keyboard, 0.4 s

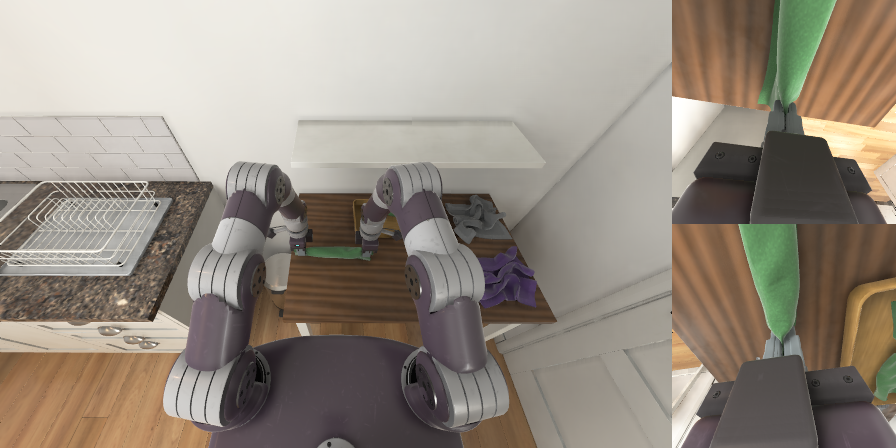R 111 770 466, 0 100 1, -1 -1 100, 7. L -125 769 472, -1 100 -1, 0 -1 -100, 6. Base. Head 0 52. Camera 844, 0 79 61, 100 0 0

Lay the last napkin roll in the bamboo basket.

R> r15 w1 x3 L> r16 s1 x3
